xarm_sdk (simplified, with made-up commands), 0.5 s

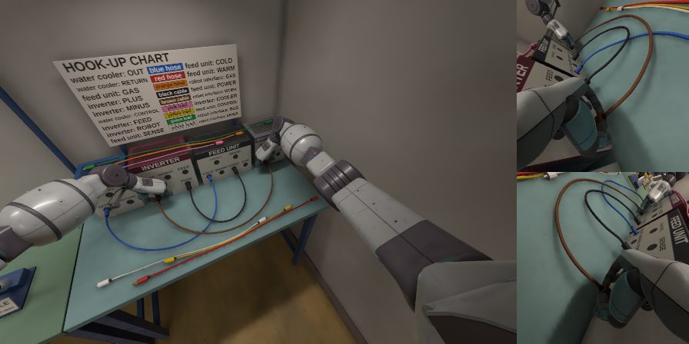R 892 -221 45, 33 -12 -93, -24 95 -21, 6, tips 26 39 132, 27 75 135, 9 56 79. L 750 321 45, 26 17 -95, -25 96 11, 6, tips 26 -39 132, 28 -75 135, 9 -56 79. Base. Camera 128 -18 736, 70 -15 -69, -21 -98 0
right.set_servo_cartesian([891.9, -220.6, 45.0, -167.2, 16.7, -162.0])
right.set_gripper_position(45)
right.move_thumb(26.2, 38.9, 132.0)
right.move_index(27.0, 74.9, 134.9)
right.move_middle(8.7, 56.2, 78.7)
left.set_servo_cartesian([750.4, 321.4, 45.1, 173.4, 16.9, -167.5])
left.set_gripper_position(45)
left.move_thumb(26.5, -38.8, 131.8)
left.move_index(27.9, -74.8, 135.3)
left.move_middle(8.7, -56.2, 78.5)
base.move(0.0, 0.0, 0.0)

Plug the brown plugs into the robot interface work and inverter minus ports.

right.set_servo_cartesian([905.9, -217.4, 45.9, -167.1, 16.7, -162.1])
right.set_gripper_position(0)
right.move_thumb(27.3, 57.8, 123.3)
right.move_index(30.5, 56.2, 125.0)
right.move_middle(8.8, 56.3, 78.7)
left.set_servo_cartesian([764.3, 327.2, 45.1, 173.4, 16.9, -167.4])
left.set_gripper_position(0)
left.move_thumb(26.4, -57.7, 122.8)
left.move_index(30.1, -55.5, 124.0)
left.move_middle(8.7, -56.2, 78.6)
base.move(-0.2, 0.0, 0.0)
